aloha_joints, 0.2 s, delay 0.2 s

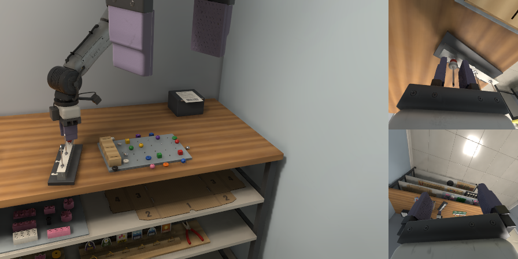R joints 76 21 -70 72 -107 99 -133, 632 -125 528, 0 0 -100, 0 -100 0, 94. L joints -24 41 -72 100 -15 -56 -23, -60 205 70, 0 0 -100, 95 -30 0, 28. Torso joints 654. Base. Camera 855 -385 610, -54 73 -43, 78 62 8
[-0.427, 0.711, -1.256, 1.743, -0.257, -0.971, -0.398, 0.29, 1.330, 0.369, -1.229, 1.260, -1.866, 1.736, -2.314, 1.00, 0.654, 0.000, 0.000, 0.000]

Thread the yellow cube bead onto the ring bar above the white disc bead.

[-0.401, 0.806, -1.254, 1.794, -0.206, -0.936, -0.440, 0.29, 1.330, 0.369, -1.229, 1.259, -1.866, 1.736, -2.314, 1.00, 0.654, 0.000, 0.000, 0.000]
